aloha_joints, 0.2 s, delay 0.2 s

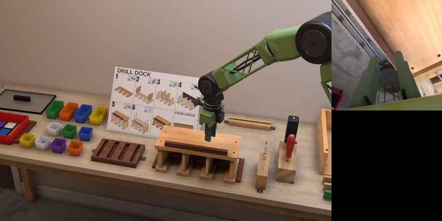R joints -11 33 100 0 46 -11, 832 157 201, 1 0 -100, 38 -93 0, 28. Torso joints 614. Base. Camera -250 1138 1224, 69 -49 -53, -58 -82 1
[-0.199, 0.585, 1.742, 0.004, 0.808, -0.189, 0.27, 0.614, 0.000, 0.000, 0.000]

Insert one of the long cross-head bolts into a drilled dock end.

[-0.163, 0.538, 1.842, -0.001, 0.764, 0.080, 0.27, 0.614, 0.000, 0.000, 0.000]
